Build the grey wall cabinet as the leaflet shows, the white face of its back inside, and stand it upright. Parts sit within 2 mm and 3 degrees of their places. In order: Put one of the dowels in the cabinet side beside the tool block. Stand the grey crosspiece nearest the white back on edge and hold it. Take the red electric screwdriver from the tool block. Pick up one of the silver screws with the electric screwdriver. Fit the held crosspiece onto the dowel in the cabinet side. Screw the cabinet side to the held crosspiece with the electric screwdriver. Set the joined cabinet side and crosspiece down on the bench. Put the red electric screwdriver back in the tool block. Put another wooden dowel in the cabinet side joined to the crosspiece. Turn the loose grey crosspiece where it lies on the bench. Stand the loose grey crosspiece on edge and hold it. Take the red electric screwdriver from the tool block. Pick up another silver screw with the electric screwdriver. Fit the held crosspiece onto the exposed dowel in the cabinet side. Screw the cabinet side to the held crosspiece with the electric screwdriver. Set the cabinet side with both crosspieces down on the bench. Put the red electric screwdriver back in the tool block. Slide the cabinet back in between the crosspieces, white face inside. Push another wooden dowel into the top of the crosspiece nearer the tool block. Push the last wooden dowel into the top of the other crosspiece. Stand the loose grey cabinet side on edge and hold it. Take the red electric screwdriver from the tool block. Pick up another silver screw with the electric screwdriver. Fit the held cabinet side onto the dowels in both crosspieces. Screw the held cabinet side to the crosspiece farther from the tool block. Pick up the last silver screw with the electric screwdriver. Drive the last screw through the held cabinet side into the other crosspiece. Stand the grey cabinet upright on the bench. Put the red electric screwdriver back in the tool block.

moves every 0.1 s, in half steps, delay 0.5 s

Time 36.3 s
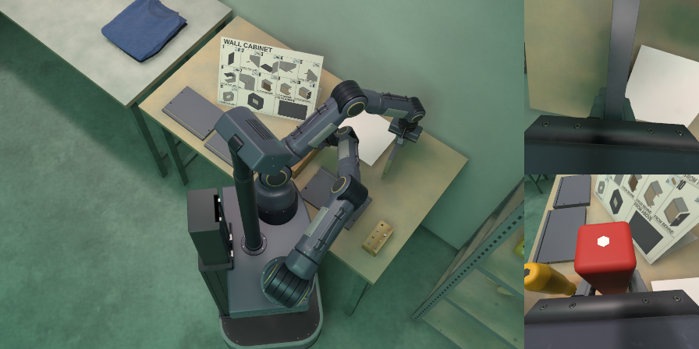C563 R522950523442564550565499576042e549877423 L610950508500600500413500549016e550846488

hold
hold
hold
R498490499
R498478499
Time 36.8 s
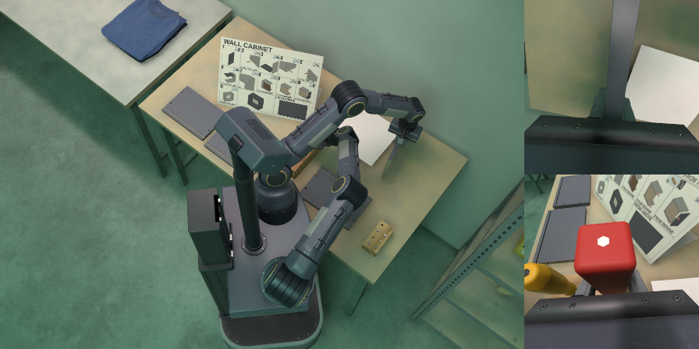C563 R522950523442564550565500576042e548877423 L610950508500600500413500549016e550846488

R498458499
R498442496
R499434495
R502430492500502500500
R514440480500514500500
